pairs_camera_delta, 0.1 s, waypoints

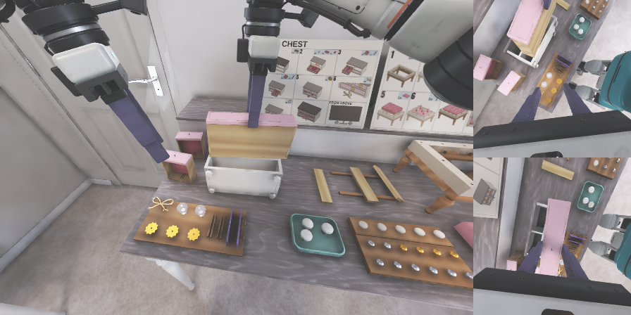R 40 -104 403, -4 75 66, 1 66 -75, 49. L -157 -22 313, 23 72 66, 50 49 -71, 60. Base. Head 0 42. Camera 490, 0 -74 -67

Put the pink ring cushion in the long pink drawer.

R: position x=-18 y=+9 z=+20 rotation rx=+0.4 ry=+7.3 rz=+1.5 grip=-10 | L: position x=-95 y=+19 z=+17 rotation rx=-1.4 ry=-9.7 rz=-0.9 | base forward=+0 left=+0 turn_left=+0.0 | head pan=-0.2 tilt=-0.3
